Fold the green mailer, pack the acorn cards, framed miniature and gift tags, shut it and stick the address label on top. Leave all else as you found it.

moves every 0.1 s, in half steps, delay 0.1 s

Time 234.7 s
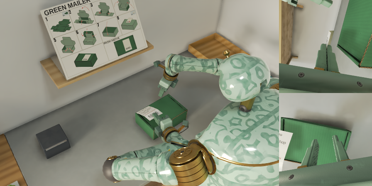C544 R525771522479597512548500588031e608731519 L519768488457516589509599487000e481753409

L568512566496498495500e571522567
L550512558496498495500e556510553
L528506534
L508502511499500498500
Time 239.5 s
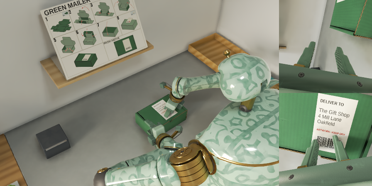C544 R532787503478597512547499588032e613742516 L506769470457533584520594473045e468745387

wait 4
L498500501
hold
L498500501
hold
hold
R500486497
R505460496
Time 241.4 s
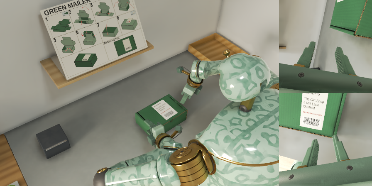C544 R558765508478597512547500588031e637727524 L506769470457533584520594473045e468745386

R554496513
R521500505
hold
hold
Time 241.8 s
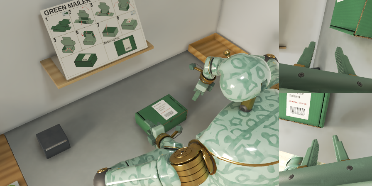C544 R564765509478597511547501588031e644727524 L505769470457534584520594473045e468745386

hold
hold
hold
hold
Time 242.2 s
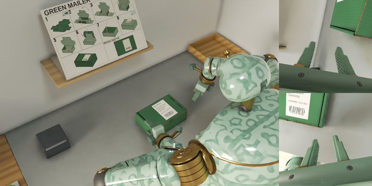C544 R565765509478597511547500588031e644727524 L505769470457534584520594473045e468745387

hold
hold
hold
hold
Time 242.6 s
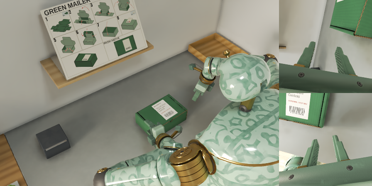C544 R564765509478597511547500588031e644727524 L505769470457534584520594473045e468745386

hold
hold
hold
hold
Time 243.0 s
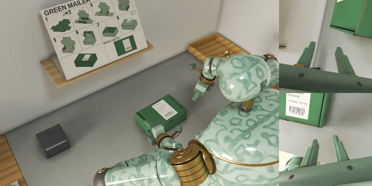C544 R564765509478597511547500588031e644727524 L505769470457534584520594473045e468745386

done
